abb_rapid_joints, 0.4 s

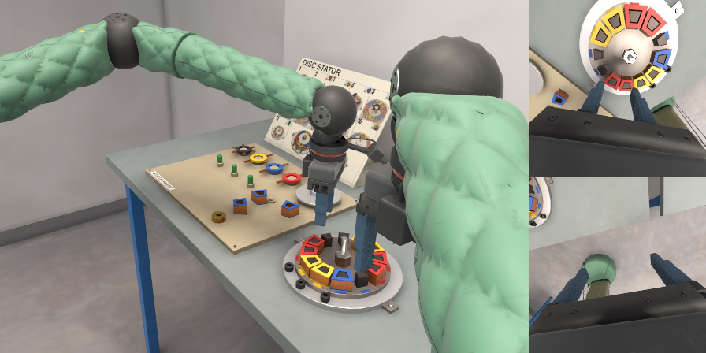R joints 108 75 -85 121 -75 106 -132, 587 -429 1124, 0 0 -100, 0 -100 0, 110. L joints 104 19 -103 90 103 -81 15, 802 -71 971, 0 0 -100, -81 -58 0, 46. Torso joints 584. Camera 245 -657 1437, 52 73 -44, 82 -57 2
T_ROB_R: MoveAbsJ [107.6,75.4,-84.9,121.4,-74.7,106.3,-131.7], vmax, fine, tool0;
T_ROB_R: g_MoveTo 110.0;
T_ROB_L: MoveAbsJ [104.1,18.7,-103.4,90.3,103.0,-80.9,14.5], vmax, fine, tool0;
T_ROB_L: g_MoveTo 46.3;
Set_torso [584.2];

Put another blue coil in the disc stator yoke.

T_ROB_R: MoveAbsJ [107.6,75.6,-84.9,121.4,-74.7,106.3,-131.8], vmax, fine, tool0;
T_ROB_L: MoveAbsJ [103.0,28.0,-104.3,90.8,100.9,-81.4,-6.0], vmax, fine, tool0;
